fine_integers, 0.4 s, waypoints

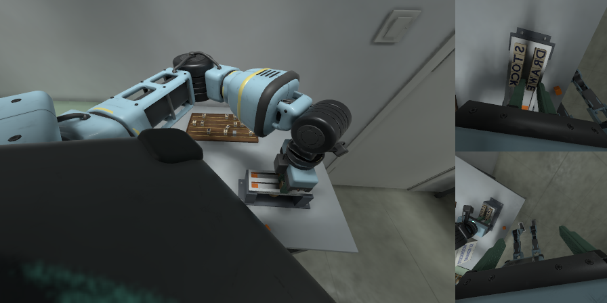R 402 -158 394, 0 0 -100, 0 -100 0, 110. L 413 103 100, 0 0 -100, -70 -72 0, 25. Base. Head 50 51. Camera 172 58 479, 41 48 -78, 76 -65 0
40209,-15787,39391,-31401,-8,-24,11000,41303,10325,9980,29099,-11831,-18,2452,0,0,0,8650,8931

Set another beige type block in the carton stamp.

40214,-15783,39390,-31401,-8,-22,11000,41324,10343,10971,29108,-11836,-11,2185,-9,6,1,8631,8916
